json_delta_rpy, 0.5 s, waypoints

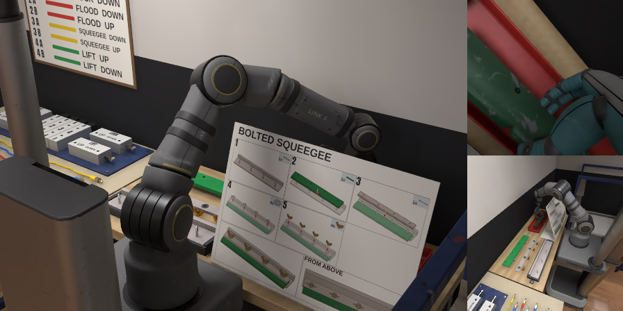R 434 -176 56, -57 -1 -82, 82 1 -57, 43, tips 12 11 104, 17 67 105, 4 67 105. Base. Camera -577 -654 784, 71 54 -45, 60 -80 -2

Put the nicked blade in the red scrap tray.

{"arm": {"position": {"x": 0.4, "y": 0.4, "z": -20.3}, "rotation": {"roll": 0.0, "pitch": -0.1, "yaw": 0.1}, "grip": 0.57, "thumb": {"thumb_x": 0.2, "thumb_y": -1.1, "thumb_z": 0.0}, "index": {"index_x": 0.1, "index_y": 1.1, "index_z": 0.0}, "middle": {"middle_x": 0.0, "middle_y": 1.0, "middle_z": 0.0}}, "base": {"forward": 0.3, "left": -0.2, "turn_left": 0.0}}
